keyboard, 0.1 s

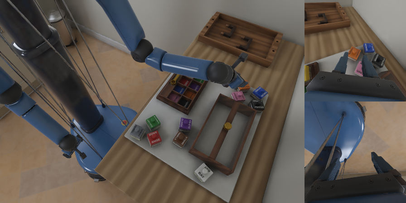R -459 1028 319, -25 95 17, -46 4 -89, 94. L 389 646 508, 71 62 33, 42 0 -91, 43. Base. Camera 1568, -1 85 52, 100 1 0

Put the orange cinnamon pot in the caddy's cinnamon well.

L> d10 f7 w5
